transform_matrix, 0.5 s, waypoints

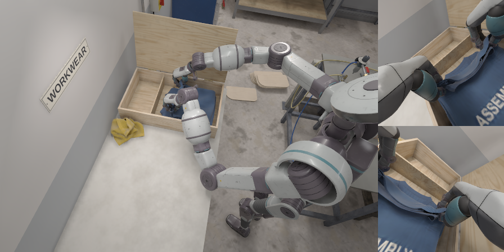R 884 -45 986, 1 -13 -99, 87 49 -5, 0, tips 19 52 151, 34 66 154, 6 70 154. L 769 138 987, -3 -8 -100, -95 -30 5, 3, tips 22 -47 152, 28 -70 154, 6 -70 153. Base. Camera 153 756 2146, 33 -43 -84, -73 -69 6
right matrix: -0.493 0.870 0.011 0.884 0.862 0.490 -0.129 -0.045 -0.117 -0.054 -0.992 0.986; gripper: 0.000; thumb: 0.019 0.052 0.151; index: 0.034 0.066 0.154; middle: 0.006 0.070 0.154
left matrix: 0.298 -0.954 -0.032 0.769 -0.952 -0.295 -0.075 0.138 0.062 0.053 -0.997 0.987; gripper: 0.003; thumb: 0.022 -0.047 0.152; index: 0.028 -0.070 0.154; middle: 0.006 -0.070 0.153
base: 0.000 0.000 0.000

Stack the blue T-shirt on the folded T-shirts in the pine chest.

right matrix: -0.500 0.864 -0.058 0.898 0.858 0.486 -0.166 -0.036 -0.115 -0.133 -0.984 0.954; thumb: 0.025 0.079 0.138; index: 0.029 0.047 0.144; middle: 0.007 0.060 0.149
left matrix: 0.302 -0.947 -0.107 0.784 -0.951 -0.292 -0.100 0.148 0.063 0.132 -0.989 0.955; gripper: 0.000; thumb: 0.026 -0.079 0.138; index: 0.030 -0.051 0.146; middle: 0.007 -0.061 0.149
